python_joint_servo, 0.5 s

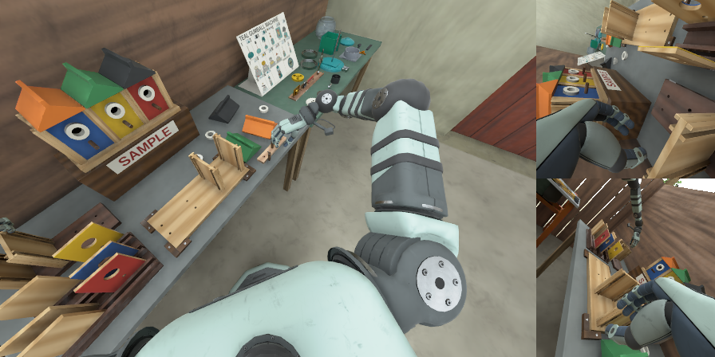R joints 112 33 2 64 -70 -51 -60, 523 -229 958, 1 34 -94, 2 94 34, 24, tips 13 21 104, 18 58 106, 3 58 105, -10 58 102. L joints 150 64 -17 65 -10 -50 -117, 479 597 968, 35 23 -91, -54 84 0, 29, tips 13 -19 104, 19 -60 106, 5 -60 106, -9 -34 55. Torso joints 725. Base. Camera 117 -23 1445, 50 -19 -85, -35 -94 0
right.servo_j([1.957, 0.569, 0.027, 1.123, -1.223, -0.888, -1.055])
right.gripper.move(0.024)
right.move_thumb(0.013, 0.021, 0.104)
right.move_index(0.018, 0.058, 0.106)
right.move_middle(0.003, 0.058, 0.105)
right.move_ring(-0.010, 0.058, 0.102)
left.servo_j([2.618, 1.124, -0.291, 1.136, -0.172, -0.873, -2.049])
left.gripper.move(0.029)
left.move_thumb(0.013, -0.019, 0.104)
left.move_index(0.019, -0.060, 0.106)
left.move_middle(0.005, -0.060, 0.106)
left.move_ring(-0.009, -0.034, 0.055)
torso.move(0.725)
base.move(0.000, 0.000, 0.000)

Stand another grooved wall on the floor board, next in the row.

right.move_thumb(0.013, 0.020, 0.105)
right.move_index(0.018, 0.058, 0.105)
right.move_middle(0.003, 0.057, 0.105)
left.servo_j([2.450, 1.186, -0.164, 0.952, -0.210, -0.977, -2.053])
left.move_middle(0.006, -0.060, 0.106)
left.move_ring(-0.009, -0.033, 0.055)
